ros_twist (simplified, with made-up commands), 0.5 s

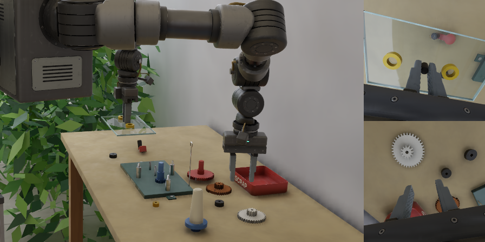R 527 -274 92, 0 0 -100, -84 54 0, 40. L 499 312 108, 0 0 -100, -25 -97 0, 13. Base. Camera -437 -1348 627, 56 79 -26, 82 -56 5

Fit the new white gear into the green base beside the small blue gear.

right_twist: {linear: {x: -0.023, y: -0.103, z: -0.038}, angular: {x: 0.01, y: 0.00, z: 0.15}}
right_gripper: {position: 0.040}
left_twist: {linear: {x: 0.000, y: 0.000, z: 0.000}, angular: {x: 0.00, y: 0.00, z: 0.00}}
left_gripper: {position: 0.000}
cmd_vel: {linear: {x: 0.000, y: 0.000}, angular: {z: 0.000}}
